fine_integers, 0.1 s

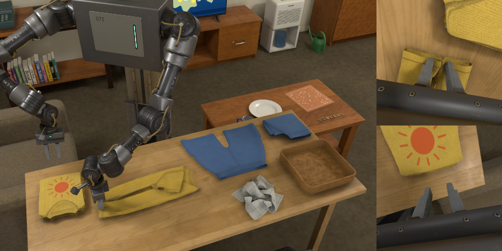R 400 -238 903, 20 4 -98, 52 -85 7, 30. L 508 19 797, 0 0 -100, -81 -59 0, 25. Base. Camera 1351 639 2037, -74 -21 -64, -28 96 0
40036,-23812,90252,29895,8446,3246,3016,50843,1905,79677,27963,-14275,97,2480,0,0,0

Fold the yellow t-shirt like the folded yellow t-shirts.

40102,-23819,90224,29898,8446,3234,3016,50723,1944,79463,27963,-14276,93,1980,2,0,-4
